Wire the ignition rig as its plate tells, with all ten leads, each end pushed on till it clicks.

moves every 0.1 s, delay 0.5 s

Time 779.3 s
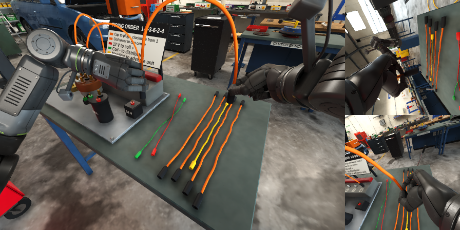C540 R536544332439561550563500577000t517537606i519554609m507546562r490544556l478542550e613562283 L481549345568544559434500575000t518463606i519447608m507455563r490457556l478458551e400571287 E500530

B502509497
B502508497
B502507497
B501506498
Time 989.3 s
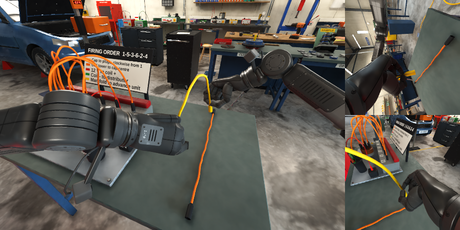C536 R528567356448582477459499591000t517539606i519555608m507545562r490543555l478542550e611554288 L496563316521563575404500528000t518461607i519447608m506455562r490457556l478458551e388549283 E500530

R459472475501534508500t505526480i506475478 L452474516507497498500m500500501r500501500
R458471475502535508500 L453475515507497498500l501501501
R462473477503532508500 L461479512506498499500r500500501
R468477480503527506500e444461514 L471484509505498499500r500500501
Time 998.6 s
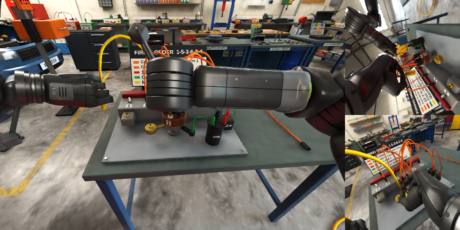C536 R485555349442564550566500575000t517539606i519555609m507545562r490544556l478542550e573534304 L451554346519542589402500521000t518462607i519447608m506455563r490457556l478458550e371558257 E500530

R500504505t505523484i506477482 L496531539502501498500t502482489e520522524
Rt504519488i505480486m500501499r500500498l500500499 L500525535501501497500t502482488e522521524
R501499499t503515491i503484489m500501498r500501498 L503518530500500495500t502484490i503515490e522517522
Rt503513493i503486491m500500499r500500499 L506512524499500494500t502482488i504517488
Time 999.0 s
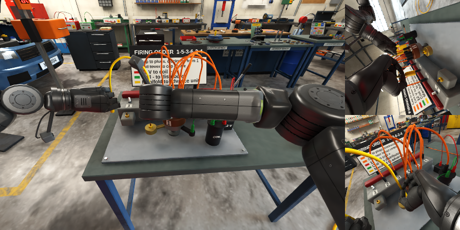C536 R480570364445564554570500572000t516539606i519555609m507545562r490544556l478542550e566543307 L447570365521539589403501523000t518462607i519447608m506455563r490457556l478458550e376567266 E500530

Rm500499501r500500501l500500501 L506508519499500495500t502486491i503514491m500499499
L505506513499500496500m500499500
L504502508
Rt503513492 L503500503500499499500
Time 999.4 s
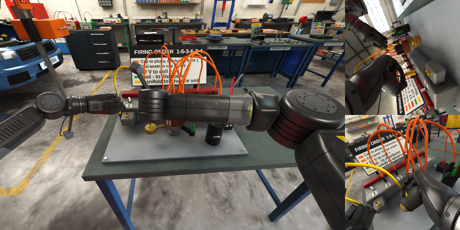C536 R479572366445564554570500572000t516539606i519554609m507546562r490544555l478542550e565543307 L446583381524537590403504525000t518462607i519447608m506455563r490457556l478458550e384575275 E500530

hold
hold
hold
hold
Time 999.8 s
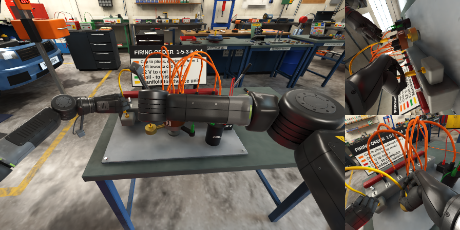C536 R479572366445564554570500572000t517539606i519555609m507545562r490544555l477542550e565544307 L447587389527536589404511525000t518462607i519447608m506454562r490457556l478458550e390578280 E500530

hold
R501499499
R503499499
hold
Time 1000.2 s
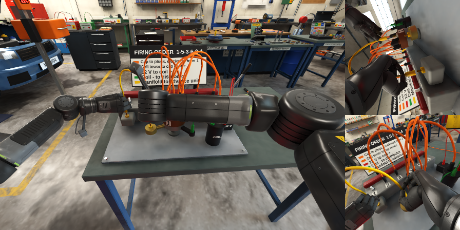C536 R479572366445564554570500572000t517539606i519554609m507545562r490544555l477542550e565544307 L448587389527536589404512524000t518462607i519447608m506454562r490457556l478458550e390578281 E500530

hold
R501499499
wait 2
L501500499499500499500
L500501499499500498500
L501503498
L501503498
L502503499
L501502499
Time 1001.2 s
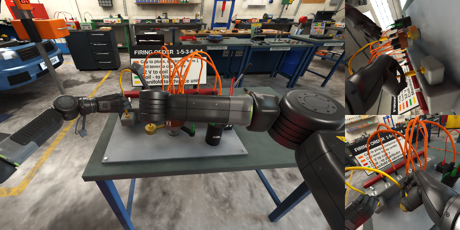C536 R479573366445564554570500572000t517539606i519554609m507545562r490544555l477542550e565544307 L448587389527536589404512524000t518462607i519447608m506454562r490457556l478458550e390579281 E500530

hold
hold
L501500499t502483489i503516489
Lt502484490i503515490
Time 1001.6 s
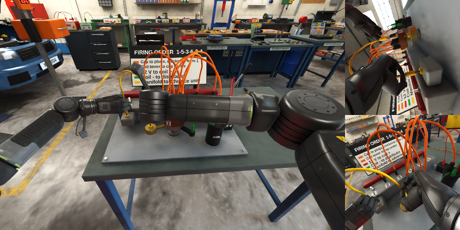C536 R479573366445564554570500572000t517539606i519554609m507545562r490544555l477542550e565544307 L447589389527537589404514524000t518462607i519447608m506454562r490457556l478458550e391580280 E500530

Lt503482488i504517488
L501502499t503478485i504520485
L500507499t503476482i505522482
L500511499t504474480i506524480
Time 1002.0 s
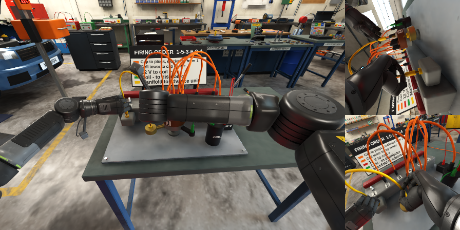C536 R479573366445563554570500572000t517539606i519554609m507545562r490544555l477542550e565544307 L447589389527536589404514524000t518462607i519447608m506454562r490457556l478458550e391580280 E500530

L500515499t504473479i506525479
L500517500
L501520499
L501522499
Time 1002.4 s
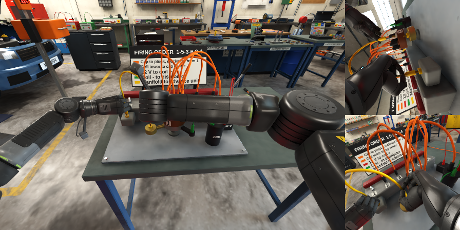C536 R479573366445564554570500572000t517539606i519554609m507545562r490544555l477542550e565544307 L447589389527536589404514524000t518461607i519447608m506454562r490457556l478458550e391581280 E500530

hold
hold
L501518499498501501500
hold
